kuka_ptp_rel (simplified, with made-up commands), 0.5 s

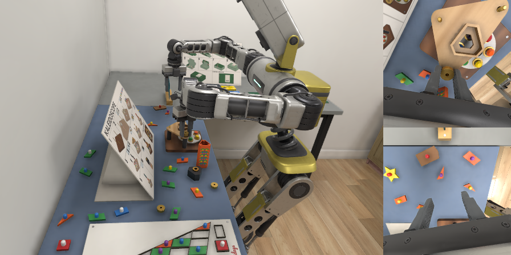R joints 91 81 -88 108 -89 93 -76, 379 -400 152, -1 0 -100, -97 -23 0, 56. L joints 93 1 -102 96 -88 78 -151, 344 -75 88, 0 0 -100, -91 -41 0, 25. Torso joints 373. Base. Camera 489 899 675, -15 -86 -49, -99 12 9

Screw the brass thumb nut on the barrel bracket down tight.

R: PTP_REL {A1 0.01, A2 0.04, A3 0.02, A4 0.06, A5 0.00, A6 0.01, A7 0.03}
L: PTP_REL {A1 0.02, A2 0.02, A3 0.00, A4 0.06, A5 0.00, A6 -0.01, A7 -0.34}
L: GRIP(39.6)
